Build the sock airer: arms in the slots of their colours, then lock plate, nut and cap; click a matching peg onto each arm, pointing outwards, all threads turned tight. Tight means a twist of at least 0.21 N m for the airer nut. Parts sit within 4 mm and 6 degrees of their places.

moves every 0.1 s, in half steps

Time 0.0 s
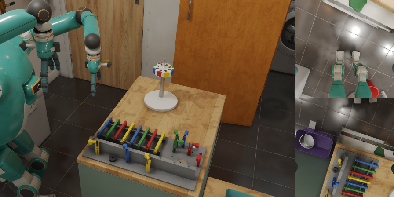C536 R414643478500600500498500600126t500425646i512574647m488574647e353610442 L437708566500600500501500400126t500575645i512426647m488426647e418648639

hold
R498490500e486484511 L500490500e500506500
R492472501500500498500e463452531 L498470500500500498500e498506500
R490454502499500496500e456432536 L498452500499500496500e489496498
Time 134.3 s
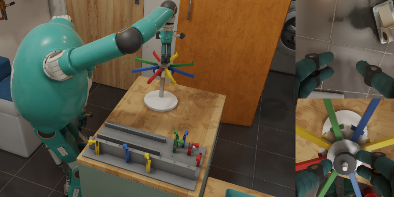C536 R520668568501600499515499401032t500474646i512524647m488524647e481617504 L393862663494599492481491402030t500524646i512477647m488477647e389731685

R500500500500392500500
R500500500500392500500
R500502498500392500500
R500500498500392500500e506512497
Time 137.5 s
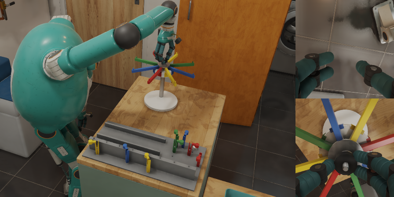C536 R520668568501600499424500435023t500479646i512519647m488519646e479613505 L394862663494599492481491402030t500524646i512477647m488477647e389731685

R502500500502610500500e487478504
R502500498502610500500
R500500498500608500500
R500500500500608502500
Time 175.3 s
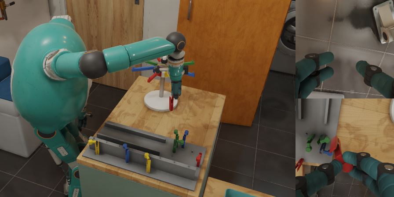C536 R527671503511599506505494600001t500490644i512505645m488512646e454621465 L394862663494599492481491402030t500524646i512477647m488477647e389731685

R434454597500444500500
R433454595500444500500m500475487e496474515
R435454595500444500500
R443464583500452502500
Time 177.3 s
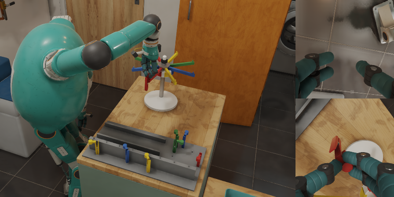C536 R502670534502600507453495588002t500489644i512505645m488512646e456615470 L394862663494599492481491402030t500524646i512477647m488477647e388731686

R500510500
R500508500
R500508502t500521489i500485492m500480490
Rt500524487i500483491m500478489
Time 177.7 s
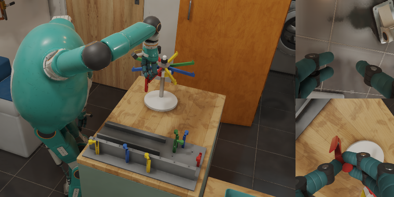C536 R502671534502600506453495588002t500489644i512505645m488512646e456616470 L394862663494599492481491402030t500524646i512477647m488477647e388731686

Rt500527484i500481489m500476487
Rt500528483i500480489m500475487
hold
R500508502e498494502
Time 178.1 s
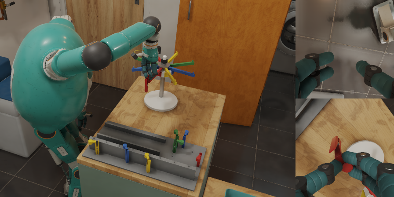C536 R502672534502600506453495588001t500490644i512505645m488512645e456616470 L394862663494599492481491402030t500524646i512477647m488477647e388731686

R502516502
R502522502500500502500
R502528502
R502524502t500528482i500479488m500477489
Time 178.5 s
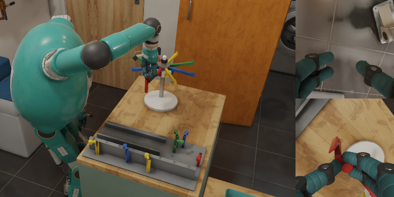C536 R502673534502600507453495588001t500490644i512504645m488511645e456615470 L393862663494599492481491402030t500524646i512477647m488477647e389731685

hold
R502518500
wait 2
R502514500
R502508500
R502502500
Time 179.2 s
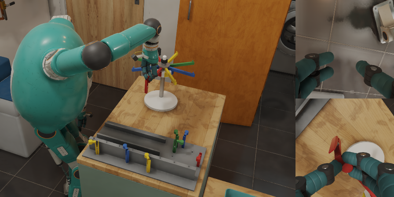C536 R502673534502600507453495588001t500490644i512504644m488512645e456616470 L393862663494599492481491402030t500524646i512477647m488477647e389731685

R502496502
R500494502
hold
hold
hold
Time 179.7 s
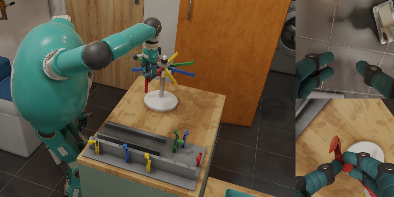C536 R502673534501600507453495588001t500490644i512505645m488512646e456615470 L394862663494599492481491402030t500524646i512477647m488477647e389731685

hold
R500500500502504498500
R500502500504506497500t500522488i500484491m500482491
Rt500508497i500494498m500493498
Rt500499500i500501500m500501500
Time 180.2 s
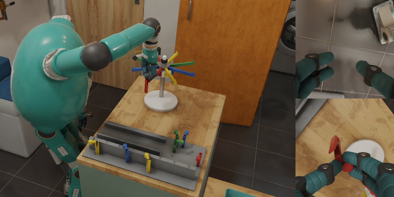C536 R502673534503600508455494589002t500489644i512505645m488512646e456616469 L394862663494599492481491402030t500524646i512477647m488477647e389731685

R502502500t500498500i500502500m500502500
Rt500497500i500503500m500503500
Rt500496500i500504500m500503500
Rt500493500i500513501m500506500
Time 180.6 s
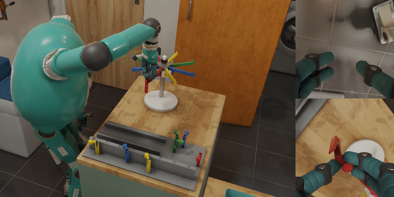C536 R502673534503600508455494589008t500486644i512507645m488516646e456616469 L394862663494599492481491402030t500524646i512477647m488477647e389731685

Rt500493501i500515502
Rt500496501m500502500
Rt500499501i500504501
R500500500
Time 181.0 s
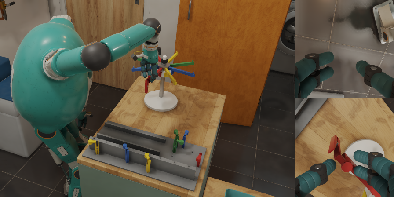C536 R502673534503600508455494589023t500480645i512520647m488520646e456616469 L394862663494599492481491402030t500524646i512477647m488477647e389731685

R498494502
R498486502i500499500
R498474502
R499466496t500501500
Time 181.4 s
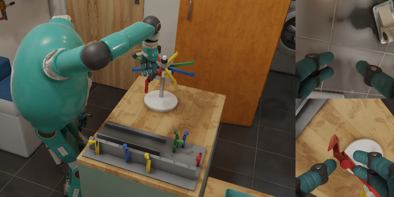C536 R502670535503600508455494589022t500480645i512519647m488519646e455615469 L394862663494599492481491402030t500524646i512477647m488477647e389731685

R499458472500490500500t500504499i500497499m500498500
R498460443500478500500t500501500i500499500m500501500
R497486413502468500500m500499500
R498516397502462498500
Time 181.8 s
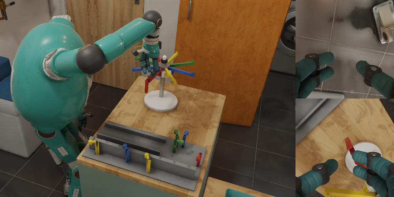C536 R502663524502600509443494582019t500482645i512518647m488519646e450618464 L394862663494599492481491402030t500524646i512477647m488477647e389731685

R499538391502458498500t500499500
R498544393500458500500
R498548395500460500500
R498550397500460498500
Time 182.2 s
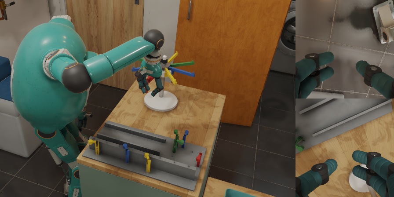C536 R502672501499599511421493561020t500481645i512518647m488518646e441629454 L394862663494599492481491402030t500524646i512477647m488477647e389731685

R496554397502460498500
R497556399502462500500
R499556401500462500500
R499556401500462498500
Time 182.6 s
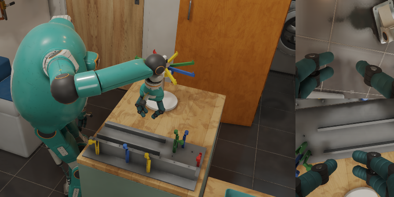C536 R502683479496599511407492536020t500481645i512518647m488518646e433635449 L394862663494599492481491402030t500524646i512477647m488477647e389731685

R497558403500462498500e482520489
R498556407502464500500e489518494
R500548421502468498500
R499538437500474498500
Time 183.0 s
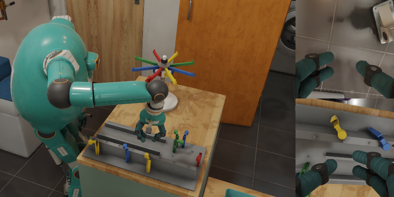C536 R502695459494599512401492511020t500481645i512518647m488518646e431638448 L394862663494599492481491402030t500524646i512477647m488477647e388731686

R499526458498482500500
R500516476498490500500
R500508490
hold
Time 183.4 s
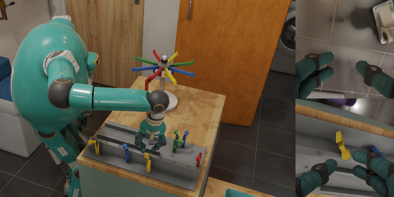C536 R502699453492599510400492502020t500481645i512518647m488518646e431638448 L394862663494599492481491402030t500524646i512477647m488477647e389731686

hold
hold
R498516502
R497532507
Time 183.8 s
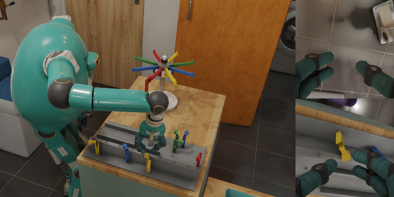C536 R502701453493599510400492502020t500481645i512518647m488518646e431638448 L394862663494599492481491402030t500524646i512477647m488477647e388731686

R495540507
R497538507t500504500i500496500m500497500
R497530505i500495500m500496500
R498518502t500504500i500495500m500496500
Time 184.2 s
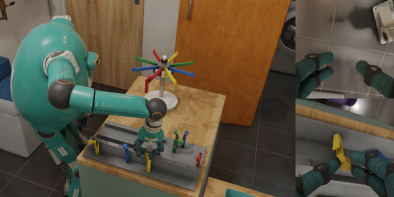C536 R501708454492599510400492502014t500484645i512515647m488515646e431639448 L394862663494599492481491402030t500524646i512477647m488477647e388731686

R500508500t500504500i500495500m500496500
Rt500504500i500495500m500496500
Rt500499500i500495500m500501500
Rt500499500i500494500m500501500
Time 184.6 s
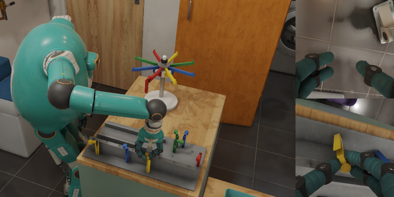C536 R501709454493599510400492502009t500486646i512510647m488515647e431639448 L394862663494599492481491402030t500524646i512477647m488477647e388731686

Ri500494500
Rt500506498i500496498m500495499
Rt500519491i500488493m500485494
Rt500529484i500481488m500477489
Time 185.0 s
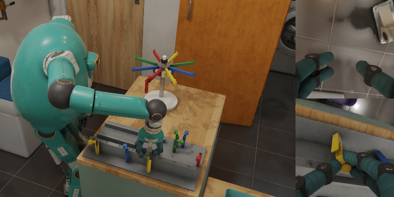C536 R501709454493599510400492502004t500488644i512505645m488514646e431639448 L394862663494599492481491402030t500524646i512477647m488477647e388731686

Rt500530481i500478487m500475487
Rt500528483i500479488m500474487
R500498500
R500484500
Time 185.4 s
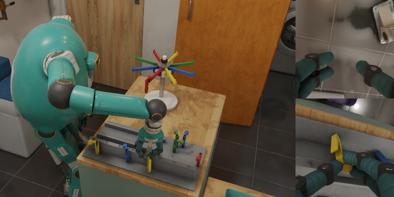C536 R501709454492599510400492502002t500490644i512505645m488513646e431639448 L394862663494599492481491402030t500524646i512477647m488477647e388731686

R500464500
R500434502
R503410508
R514404532500502500500
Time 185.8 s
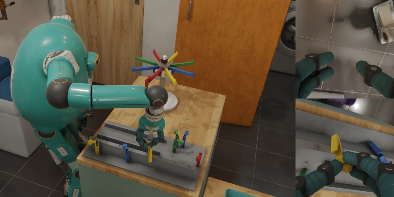C536 R502693455493599510400493503002t500490644i512505645m488513646e430638448 L394862663494599492481491402030t500524646i512477647m488477647e388731686

R526410558500504500500
R534424579500506500500
R540436590500506500500
R543446596500506500500e554464529
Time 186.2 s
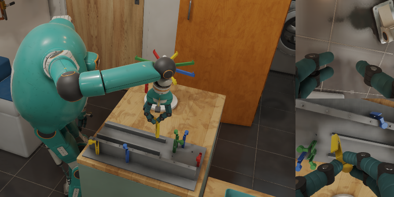C536 R509678473494599510400493507002t500490644i512505645m488513646e438633451 L394862663494599492481491402030t500524646i512477647m488477647e388731686

R544450598502508500500e555460535
R544452600502508500500
R544458600500508500500
R546460602500508498500
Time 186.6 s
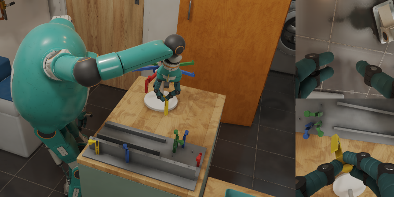C536 R518668495495599511401494513002t500490644i512505645m488513646e450625460 L394862663494599492481491402030t500524646i512477647m488477647e389731685

R547462604500508498500
R547464604500508500500
R547466604500508498500i500480489m500473486e555462572
R544468602502506498500
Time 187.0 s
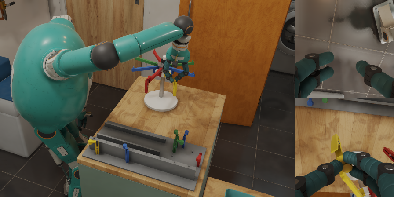C536 R527660517497599510402495519002t500490644i512505645m488513646e463618474 L394862663494599492481491402030t500524646i512477647m488477647e389731685

R541470596502506498500
R534486577500506500500
R526502554500504500500
R515514526
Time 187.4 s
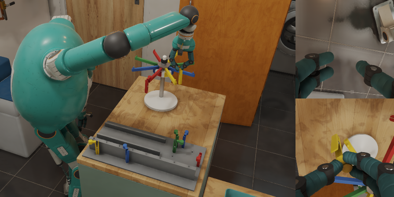C536 R533658532497599511403495522002t500490644i512505645m488513646e471614487 L394862663494599492481491402030t500524646i512477647m488477647e389731685

R503518508
R500512500
hold
R500502500
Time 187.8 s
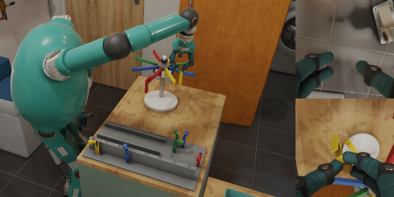C536 R534660533497599511403495522002t500490644i512505645m488513646e472615488 L394862663494599492481491402030t500524646i512477647m488477647e389731685

hold
R498502498
R491514493503498504500
R484528489506494509500
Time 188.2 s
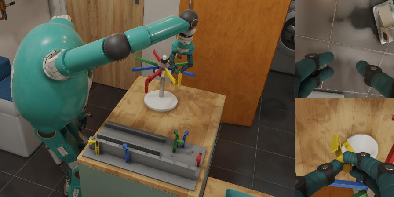C536 R532662532495599512402493521002t500490644i512505645m488513646e471616486 L394862663494599492481491402030t500524646i512477647m488477647e389731685

R486534490
R493532497
R498526500
R500522500t500527484i500481490m500472485
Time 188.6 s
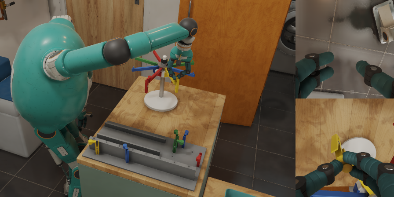C536 R531669531493599513402490519002t500490644i512505645m488513646e471618483 L394862663494599492481491402030t500524646i512477647m488477647e389731685

R502516500
R500514500
R500512500
R500510500
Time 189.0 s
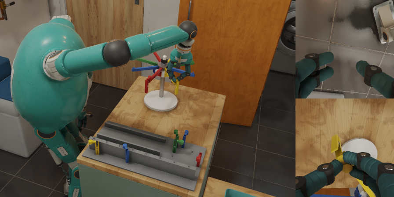C536 R531671531493599513402491519002t500490644i512505645m488513646e472619483 L394862663494599492481491402030t500524646i512477647m488477647e389731685

hold
hold
hold
R499512504487502498500
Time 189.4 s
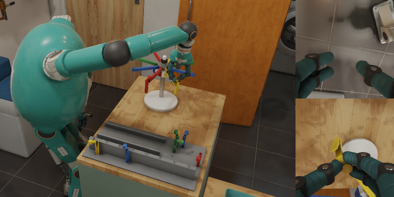C536 R531672531493599513402491520002t500490644i512505645m488512646e472619483 L394862663494599492481491402030t500524646i512477647m488477647e389731685

R499518504477504494500
R499524504481502495500
R500528502
R500526500t500528483i500479488m500477489
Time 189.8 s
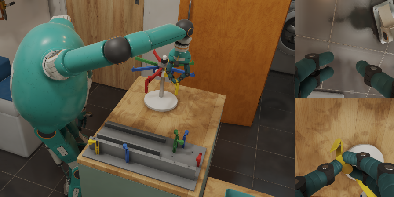C536 R531673531497600503402497522001t500490644i512504645m488512645e472618485 L393862663494599492481491402030t500524646i512477647m488477647e389731685

hold
hold
hold
R500514500496502503500t500523487i500483491m500480491
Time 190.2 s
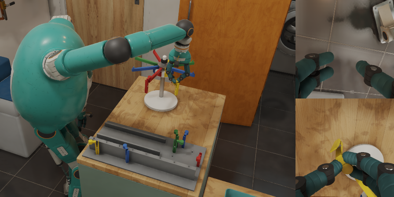C536 R531673531497600503402497522001t500490643i512504645m488512645e472618485 L393862663494599492481491402030t500524646i512477647m488477647e389731685

R500508500494504501500t500519490i500486493m500483493
R500504502494506499500t500516492i500488495m500486495e497488507
R498500500495504497500t500512495i500492496m500489496
R498500500t500504499i500497499m500496499
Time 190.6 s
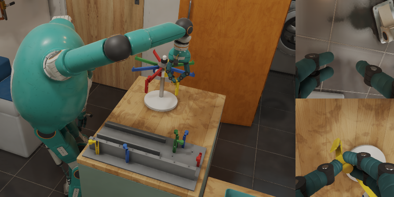C536 R531672531499600500403499525003t500489644i512505645m488513646e472616486 L393862663494599492481491402030t500524646i512477647m488477647e388731686

R500500500498502500500t500499500i500500499m500500499
R500502500t500498500i500502500m500501500
Rt500497499i500503499m500502499
Rt500497500i500504500m500504500
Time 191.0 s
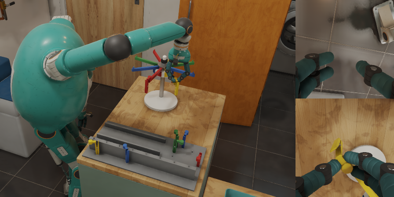C536 R531672531498600499403498526008t500486644i512507645m488515646e472616486 L394862663494599492481491402030t500524646i512477647m488477647e389731686

Rt500494500i500512501m500506500
Rt500494502i500512502m500506501
Rt500496501i500508501m500502501
Rt500498501m500499501
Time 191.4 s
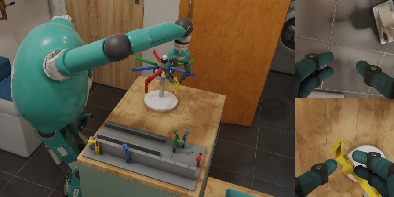C536 R531672531498600499403499526021t500481645i512518646m488520647e472616486 L394862663494599492481491402030t500524646i512477647m488477647e389731686

hold
Rm500499500
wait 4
R500502500
hold
hold
hold
R500502502502482498500t500495500i500504500m500504500
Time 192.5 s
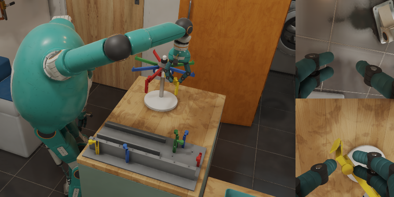C536 R531673531498600499403499524021t500480645i512519646m488519647e472616486 L394862663494599492481491402030t500524646i512477647m488477647e388731686

R499502504502462498500
R497502505502454498500t500496500
R497504505502458498500
R498526502502474498500
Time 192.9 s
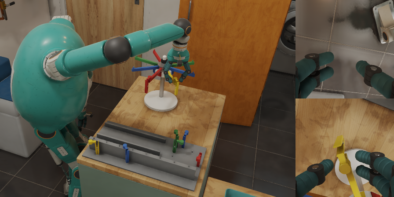C536 R530673532500600500400500494029t500476645i512522646m488523647e472617485 L394862663494599492481491402030t500524646i512477647m488477647e388731686

R500548502
R502564500
R502564500
R500556500
